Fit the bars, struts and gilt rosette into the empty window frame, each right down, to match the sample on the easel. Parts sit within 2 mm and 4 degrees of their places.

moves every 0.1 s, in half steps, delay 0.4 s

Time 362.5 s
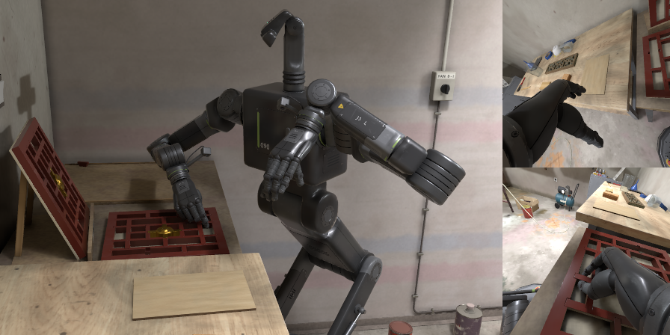C518 R472662614544590499510494401001t516534624i516556626m506545563r490543556l478542551e428637713 L522609546500600500569500572096t515512623i521394624m504394625r487393622l472396602e602597532

Rt500499500i500501500
Rt500499499i500501499
R500498500t500498500i500502499
R500494500t500497500i499507500
R496476504500504500500t500491500i499514498m500499504r500498504l501498502
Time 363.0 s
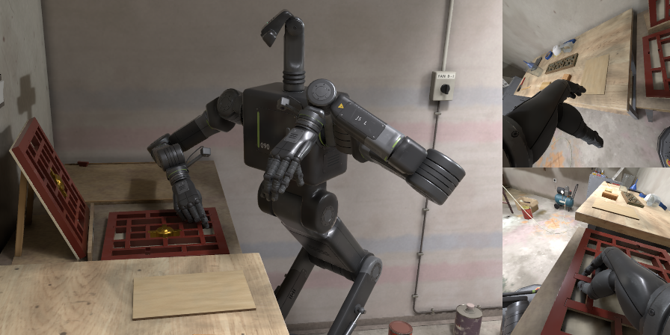C518 R472662614544590499510494401002t516533624i516557627m506545563r490543556l478542551e428637713 L522609546500600500569500572096t515512623i521394624m504394625r487393622l472396602e602597532

R484458509500510500500t500490500i499518496m500499506r500499503l500499503
R451450528500526500500t499495500i499511497r500498507l501498506
R421454545500542500500t499501500i499502500m500498504r500500504l500500504
R402466559502554500500i500497501m500500506r500500504l500500502
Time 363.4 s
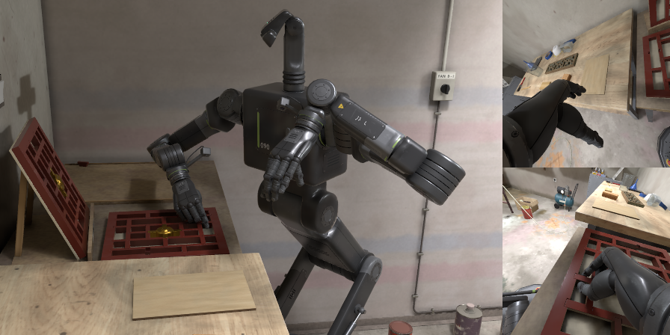C518 R472661614544590499510494401005t516531624i516557627m506545563r490543556l478542551e428637712 L522609546500600500569500572096t515512623i521394624m504394625r487393622l472396602e602597532

R400474564502558500500r500500502l500500502
R404482561502556500500r500500502
R414486557500552500500i500499500e516276551
R418488557500550500500m500500501r500499501l501500501e529298525
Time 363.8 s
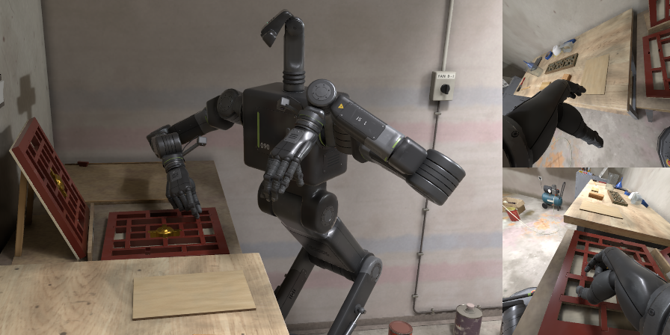C518 R464653618543590492494494400019t515523624i514572625m506543569r490541562l478540556e426627722 L522609546500600500570500572096t515512623i521394624m504394625r487393622l472396602e602597532

R410486565500556500500r500499501
R401486575502564498500
R397486582502568498500r500500501l500499501
R399492585502568498500r500500501
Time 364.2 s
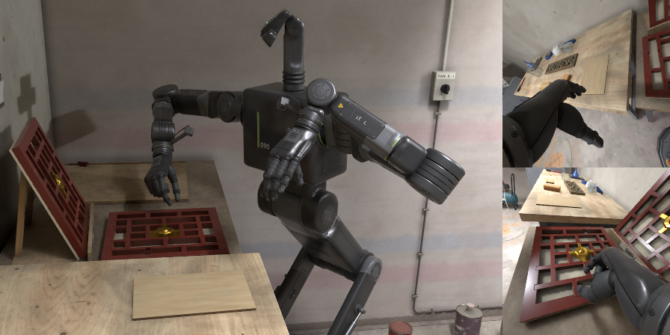C518 R445649630538590478458495409016t515525624i515569625m506544573r490541564l478540558e428591739 L522609546500600500569500572096t515512623i521394624m504394625r487393622l472396602e602597532

R401494585500568500500
R405496587502568500500
R407496587502570500500
R409496589502570498500e531496517
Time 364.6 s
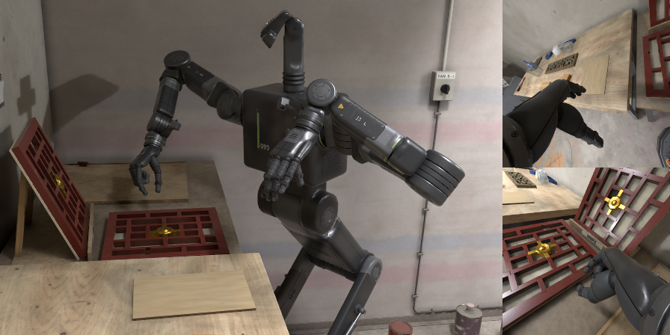C518 R426647643526590465426496433016t515525624i515569625m506543574r490540566l479539559e440568745 L522609546500600500569500572096t515512623i521394624m504394625r487393622l472396602e602597532

R411496591500570498500
R411498595502570498500
R415500595502568500500
R419500595502568500500
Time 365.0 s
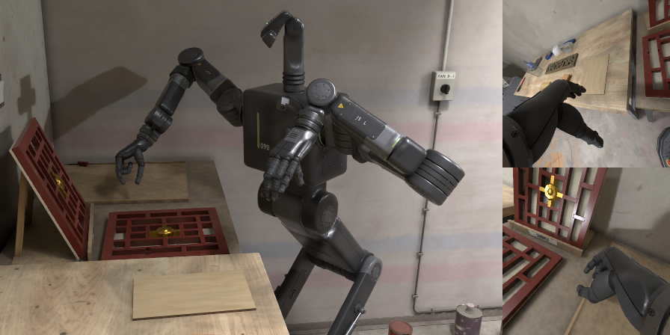C518 R407646660509590457404496473016t515525624i515569625m506543574r490540566l479539560e450566752 L522609546500600500569500572096t515512623i521394624m504394625r487393622l472396602e602597532

R421500597500568500500
R423502599500568498500
R425504601500568498500
R428504603500570498500
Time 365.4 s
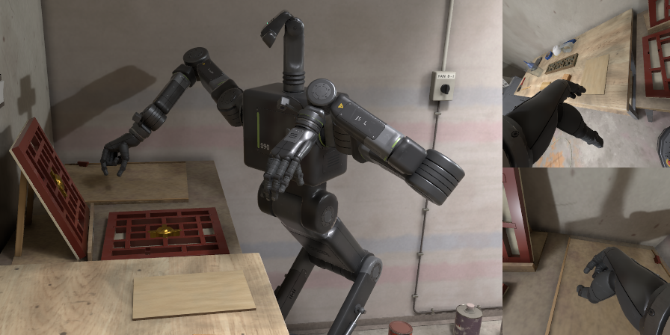C518 R389645679490590457402498519016t515525624i515569625m506543574r490540566l479539560e454566754 L522609546500600500569500572096t515512623i521394624m504394625r487393622l472396602e602597532

R430504604500570500500
R432504604502568500500
R434506608502568500500
R436510610500568498500
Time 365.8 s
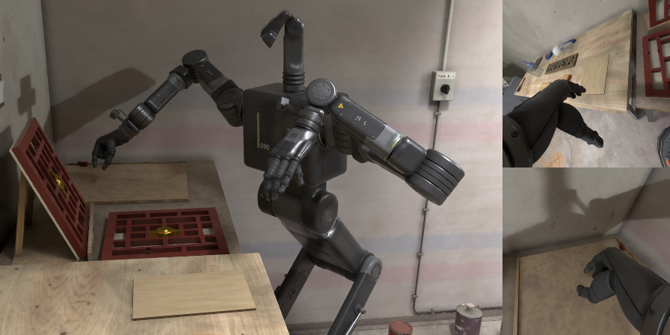C518 R374646699472590466420499560016t515525624i515569625m506543574r490540566l479539560e452569754 L522609546500600500569500572096t515512623i521394624m504394625r487393622l472396602e602597532

R440512614500568500500
R442516612500568500500
R448520606500562500500
R455524590500554500500
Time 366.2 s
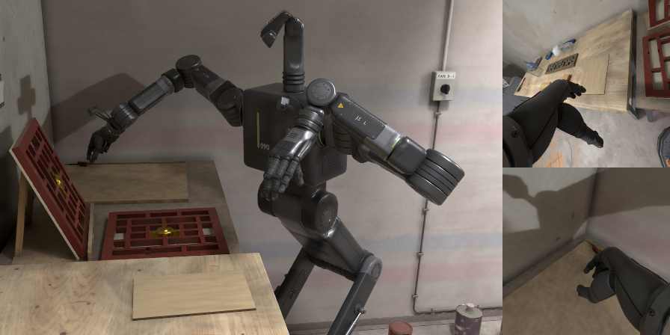C518 R360647721460590481456499590016t515525624i515569625m506543574r490540566l479539560e446573752 L522609546500600500569500572096t515512623i521394624m504394625r487393622l472396602e602597532

R472528561502536500500
R485532531502520500500
R496524510
hold
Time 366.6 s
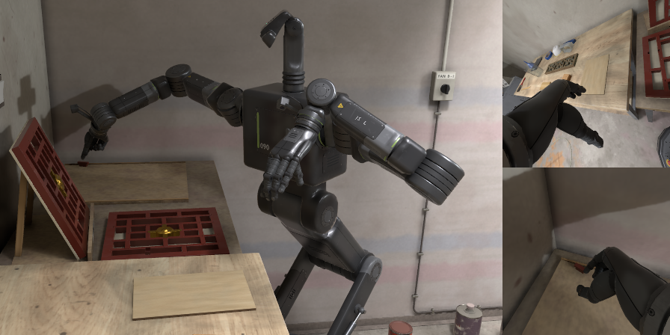C518 R348650743456590499499501600016t515525624i515569625m506543574r490540566l479539560e438582747 L522609546500600500569500572096t515512623i521394624m504394625r487393622l472396602e602597532

hold
hold
hold
hold
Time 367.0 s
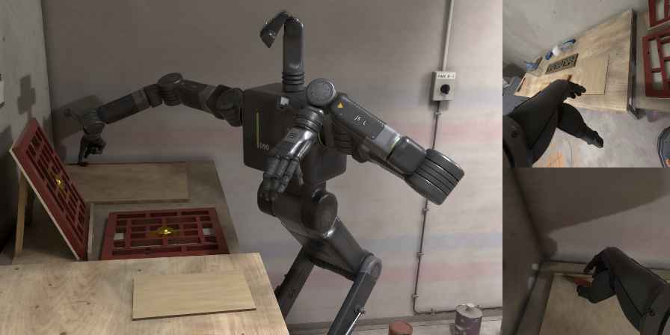C518 R344656753457590507517500599016t515525624i515569625m506543574r490540566l479539560e432588743 L522609546500600500569500572096t515512623i521394624m504394625r487393622l472396602e602597532

hold
R500496496
R500496494
hold
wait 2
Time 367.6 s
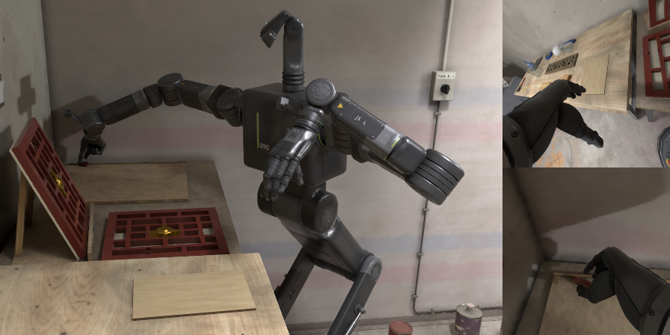C518 R344657753457590507516500599016t515525624i515569625m506543574r490540566l479539560e432588743 L522609546500600500569500572096t515512623i521394624m504394625r487393622l472396602e602597532

R500512496500502502500t500504500i500496500
R498524494
R500526494t500504500i500496500
R500514498t500504500i500496500
Rt500504500i500496500
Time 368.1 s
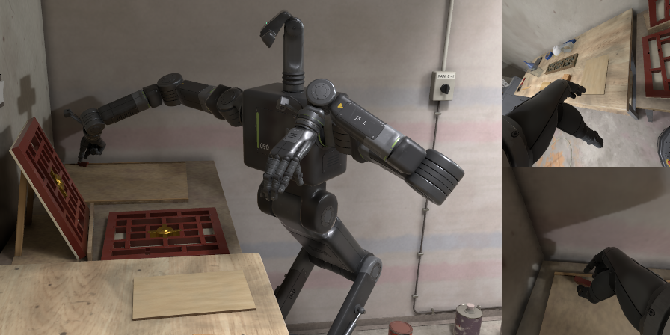C518 R344656752457590507516500599016t515525624i515569625m506543574r490540566l479539560e432588743 L522609546500600500569500572096t515512623i521394624m504394625r487393622l472396602e602597532

R500500498t500504500i501495500
Rt500504500i501495500
Rt500504500i501495500
Rt500504500i500495500
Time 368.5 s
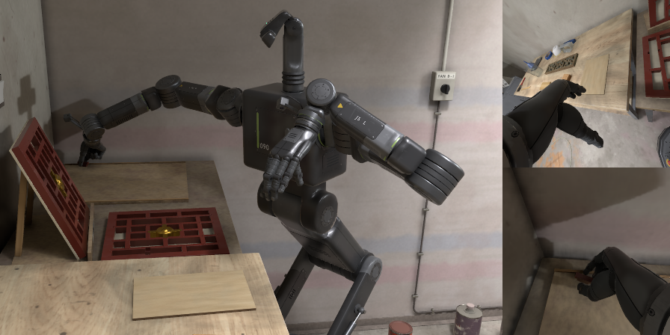C518 R344661752456590508517500598009t515530624i515564625m506543574r490540566l479539560e431590742 L522609546500600500569500572096t515512623i521394624m504394625r487393622l472396602e602597532

Rt500502499i500497499
Rt501507497i501493497m500500498r500500498l500501498
Rt501512495i502489495m500500497r500500497l501500497
R502494498i502489496m500500497l501501497
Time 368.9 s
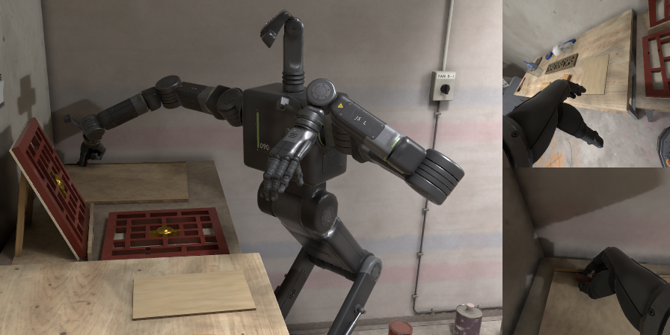C518 R344661752456590508517500598002t515534624i516559626m506543574r490540566l479539560e431590741 L522609546500600500569500572096t515512623i521394624m504394625r487393622l472396602e602597532

R502486498m500500497r500500497l501501497
R502468498t501511497m500500497r500500497
R504454490500498500500m500500497r500500497l500500498
R521448459500490502500m500500497r500500497l500500498
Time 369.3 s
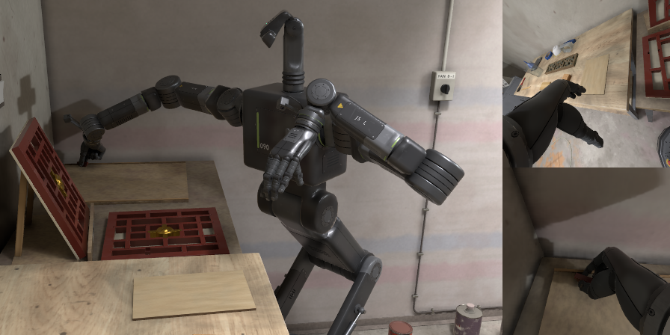C518 R344661752456590507517500598000t515535624i516558625m506544573r490540564l479539558e431590741 L522609546500600500569500572096t515512623i521394624m504394625r487393622l472396602e602597532

R539452425498478502500
R556460394498468502500m500500497r500501497l500501498
R564468380498462502500
R568480372498462502500m500500497l500501498
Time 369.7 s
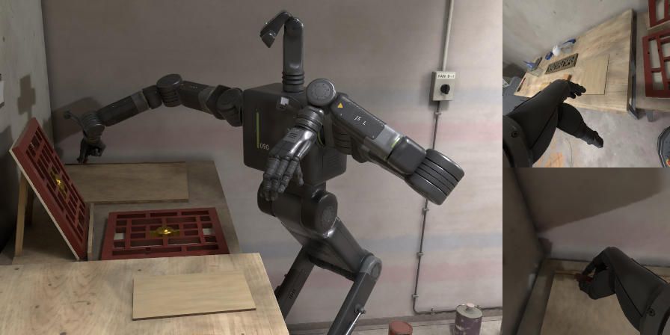C518 R344656751456590507517500599000t515536624i516558625m507544569r490540561l479540555e432588743 L522609546500600500569500572096t515512623i521394624m504394625r487393622l472396602e602597532

R568484372498462502500r499501498
R568488370496460502500e510498508
R566490372496460502500m500501498r500501499
R566490370496460502500
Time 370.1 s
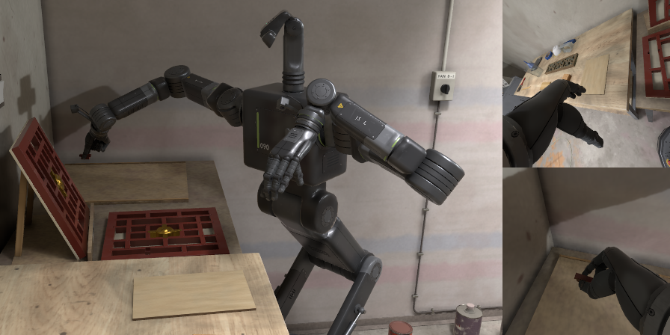C518 R353649733454589498499501600000t515536624i516558625m507544566r490541558l479541552e438580747 L522609546500600500569500572096t515512623i521394624m504394625r487393622l472396602e602597532

R566492372496460502500
R566494370496460502500
R566496370496462502500
R564498372496462500500
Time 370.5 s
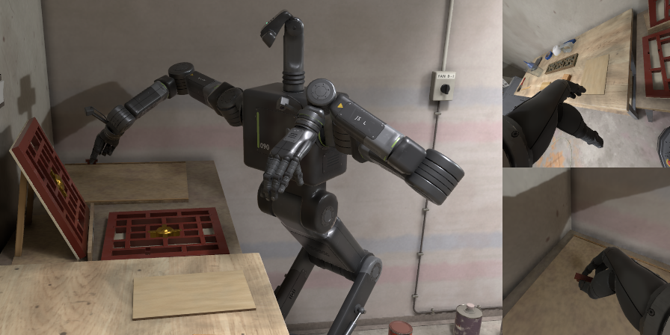C518 R366646708455588485473502596000t515536624i516558625m507544563r490542556l478541551e441579749 L522609546500600500569500572096t515512623i521394624m504394625r487393622l472396602e602597532

R564498372496462500500
R566498372496460500500
R566498372496462502500
R564498372496462500500
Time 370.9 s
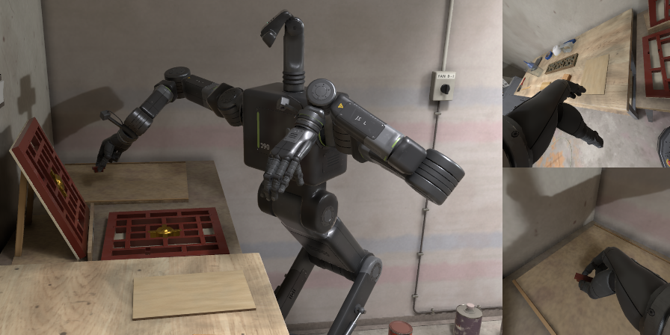C518 R379645683459587472449503586001t515536624i516558625m507545562r490542556l478541551e436583746 L522609546500600500569500572096t515512623i521394624m504394625r487393622l472396602e602597532

R564500370496462500500
R562502372496462500500e455566408
R564502372496462500500e460562397
R564502372496462500500e466554395
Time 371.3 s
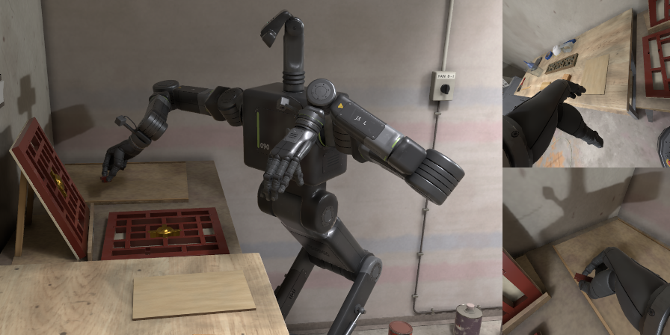C518 R392644658467586460429505570001t515536624i516558625m507545562r490542556l478541551e427594737 L522609546500600500569500572096t515512623i521394624m504394625r487393622l472396602e602597532

R564504372496462500500e474552393
R564504372494460500500e484546392
R564506372494460498500e492540392
R564508374496462498500e496534394
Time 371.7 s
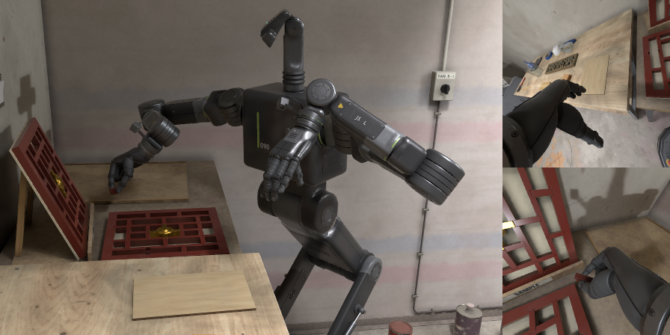C518 R405644633478585451413506549001t515536624i516558625m507545562r490542556l478541551e417608718 L522609546500600500569500572096t515512623i521394624m504394625r487393622l472396602e602597532

R564508374496462498500e504528394
R564512372496462498500e508524398
R562514374496462498500e515520403
R556520384496466498500e517518415
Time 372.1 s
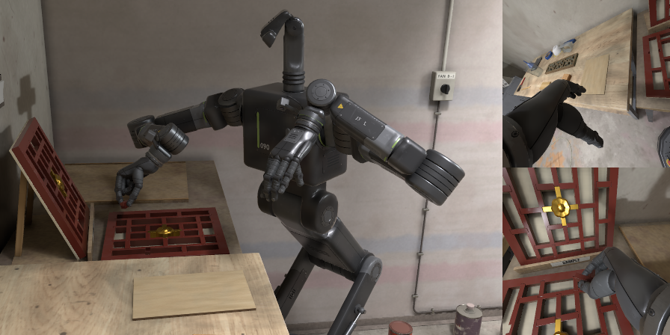C518 R418646607492583445403507525001t515536624i516558625m507545562r490542556l478541551e414618697 L522609546500600500569500572096t515512623i521394624m504394625r487393622l472396602e602597532

R549524398496470498500e520516429
R532530433496480498500e517516457
R517534465e511516482
R506526490498496500500
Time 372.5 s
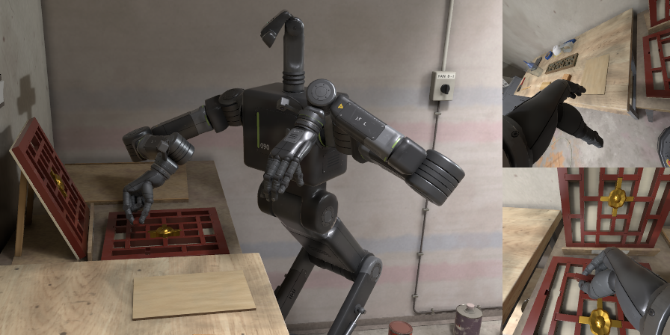C518 R431648582508582444400509500001t515536624i516558625m507545562r490542556l478541551e415622677 L522609546500600500569500572096t515512623i521394624m504394625r487393622l472396602e602597532

hold
hold
hold
hold
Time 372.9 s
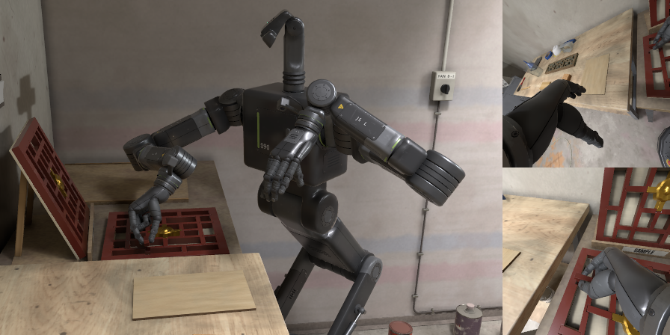C518 R439654567517581444402510485001t515536624i516558625m507545562r490542556l478541551e418625666 L522610545500600500569500572096t515512623i521394624m504394625r487393622l472396602e602597532

hold
hold
R498500506
R498500508
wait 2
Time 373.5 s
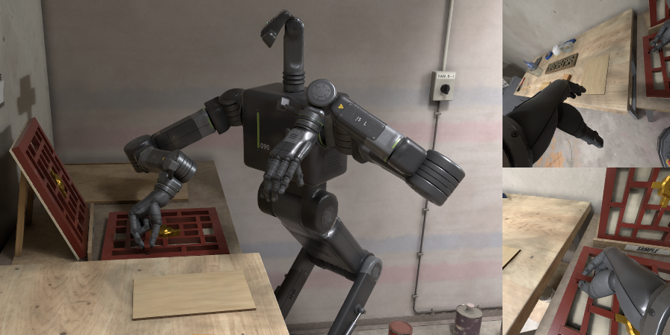C518 R439655566517581444402509484001t515536624i516558625m507545562r490542556l478541551e419626666 L522609546500600500569500572096t515512623i521394624m504394625r487393622l472396602e602597532

hold
hold
hold
hold
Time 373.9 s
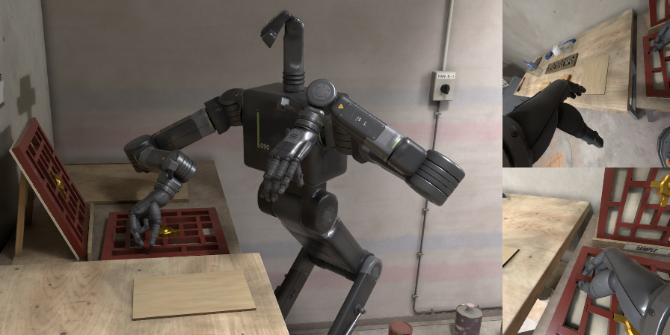C518 R439655567517581444402509484001t515536624i516558625m507545562r490542556l478541551e418626667 L522609546500600500569500572096t515512623i521394624m504394625r487393622l472396602e602597532

R504496500502500494500
R508496500506500492500
R506502500
R502510502
R498512506502500500500
R498506508504500500500t502511497r499501500
R498508506514500502500
R500510500520498503500
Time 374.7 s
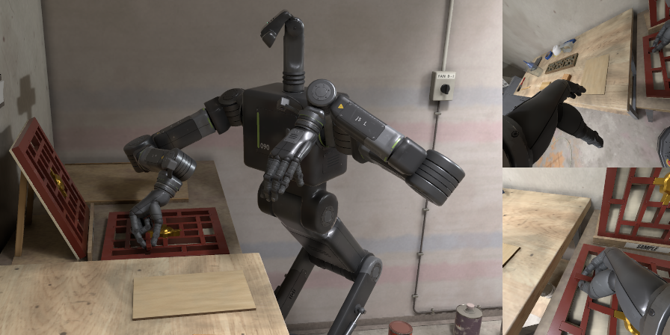C518 R440655567520582446402513484001t515536624i516558625m507545562r490542556l478541551e419626666 L522609546500600500569500572096t515512623i521394624m504394625r487393622l472396602e602597532

R502510496522498505500
R500508496518498503500
R496502498512500502500
R494500500506500502500
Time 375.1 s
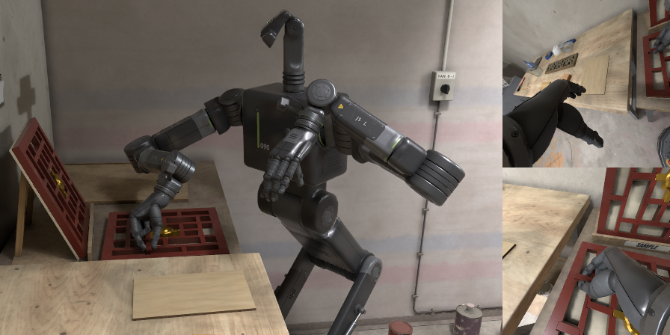C518 R440658568520584449402514485001t516536624i516558625m507545562r490543556l478541551e419626665 L522609546500600500569500572096t515512623i521394624m504394625r487393622l472396602e602597532

R492502500502506508500
R496502500500510514500
R504500502499506518500
R508500504497500522500
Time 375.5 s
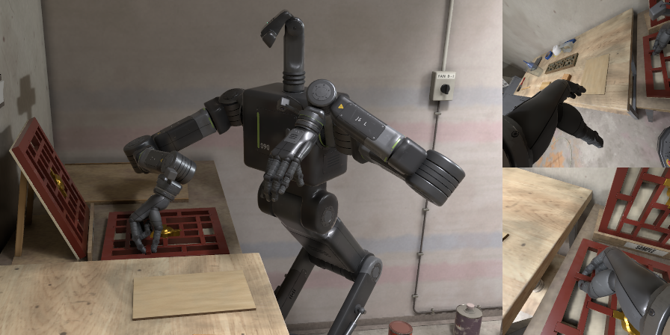C518 R440660567518590460402513485001t516536624i516558625m507545562r490543556l478541551e420625660 L522609546500600500569500572096t515512623i521394624m504394625r487393622l472396602e602597532

R510500504497496518500
R508502504496496514500
R502504502496500508500
R500506502496506506500
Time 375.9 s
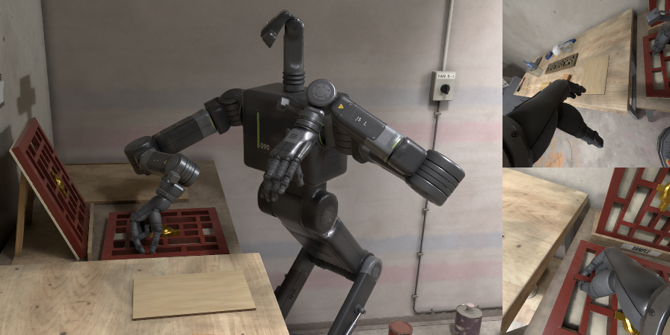C518 R439660567510591460401506489001t515535624i516557625m507545562r490543556l478541551e421625657 L522609546500600500569500572096t515512623i521394624m504394625r487393622l472396602e602597532

R498506502e502500496
R498504502498504502500
R498502502
hold
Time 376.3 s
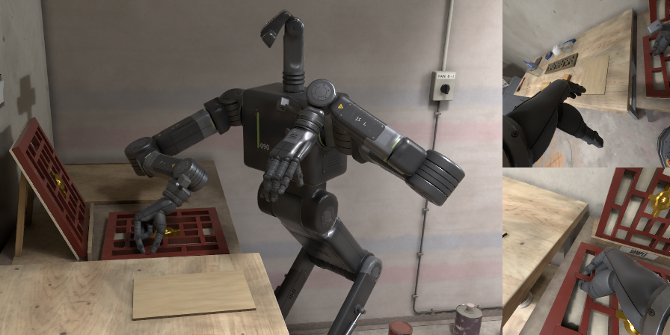C518 R440661567501591458401495488000t516536624i516558625m507545562r490543556l478541551e422625656 L522609546500600500569500572096t515512623i521394624m504394625r487393622l472396602e602597532

hold
Rt501505498i501494498
Rt499500500i500499500
R500498502t500499500i500501500
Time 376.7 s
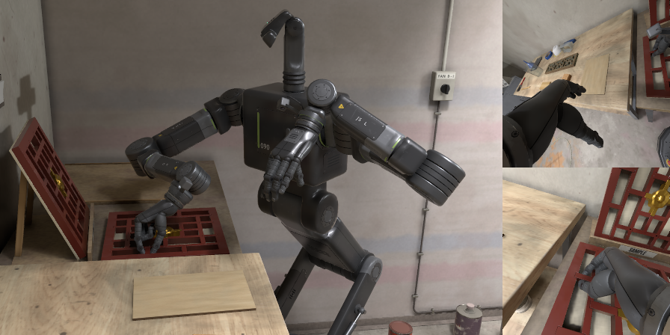C518 R440662567498590457401493491000t516536624i516558625m507545562r490543556l478541551e422625656 L522609546500600500569500572096t515512623i521394624m504394625r487393622l472396602e602597532

Rt500498500i500502500
Rt500498500i500502500
R498494502t500497500i499502500
R498474502t500490500i499508500m500499504r500499502l500500502
R498448502i499507500r500498506l500499503
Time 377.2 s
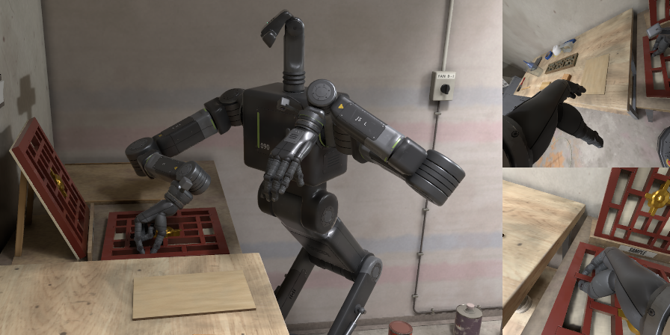C518 R440662567498590457401493491002t516535624i516559626m507545562r490543556l478541551e422625656 L522609546500600500569500572096t515512623i521394624m504394625r487393622l472396602e602597532

R500414504t500494500m500499508r500499505l501498506e490462486
R502388506m500500504r500500502e487446480
R504366514504500498500r500500502l500500503e485432476
R507358524508500498500m500500502r500500502l500500502e481400477
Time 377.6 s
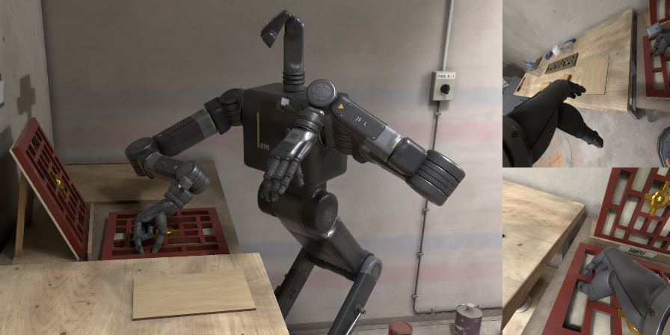C518 R439660567498590457401494491008t515531624i516563626m507545563r490543557l478541552e422625655 L522610546500600500569500572096t515512623i521394624m504394625r487393622l472396602e602597532

R513358542516498499500e477362483
R518366561522498499500r500500502e480334499
R529392589530498499500m499500502r500500502l501500501e487334518
R536420611536500499500m499500502e497338534
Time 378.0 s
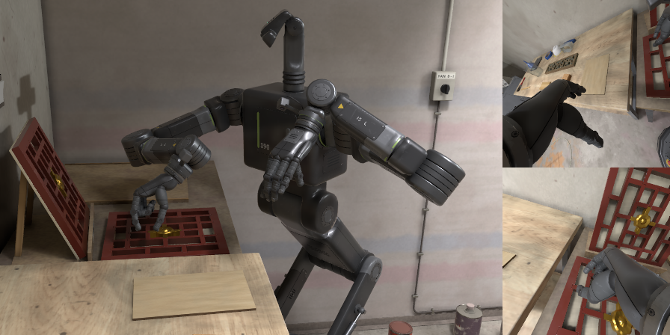C518 R440641568498591458401494491016t515525624i515569626m507544569r490541562l479539557e419616652 L522609546500600500569500572096t515512623i521394624m504394625r487393622l472396602e602597532

R542456629540500499500m500500502r500499501e504360546
R543480633538500497500m500500502e510382552
R538498625532498497500r500499501e514404554
R532498609526500497500e518410553
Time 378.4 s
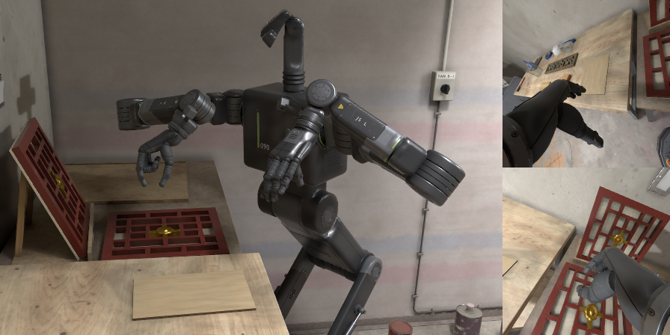C518 R443616579499595470401495489016t515525624i515569626m507543571r490541564l478539559e416587652 L522610545500600500569500572096t515512623i521394624m504394625r487393622l472396602e602597532

R525496583516500497500e520428545
R518494557510500498500e517444537
R509496532e511470522
hold
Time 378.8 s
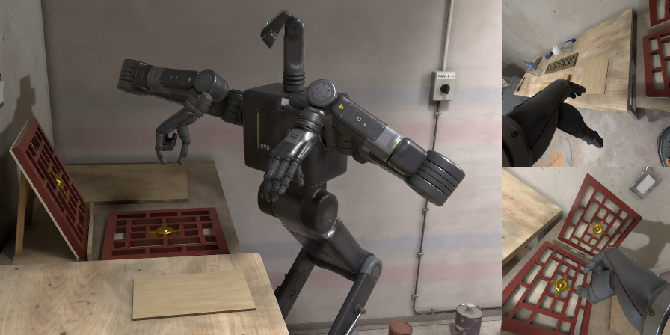C518 R452611604499600492401498488016t515525624i515569626m506543574r490540566l479539559e417564661 L522610546500600500569500572096t515512623i521394624m504394625r487393622l472396602e602597532

hold
hold
hold
hold
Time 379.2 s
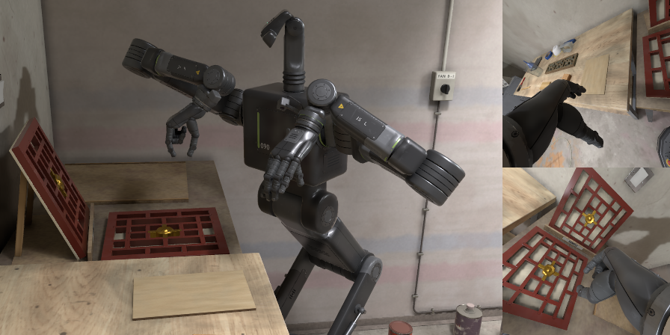C518 R456610616500600500401500487016t515525624i515569626m506543574r490540566l479539559e420552668 L522609546500600500569500572096t515512623i521394624m504394625r487393622l472396602e602597532

hold
hold
hold
hold
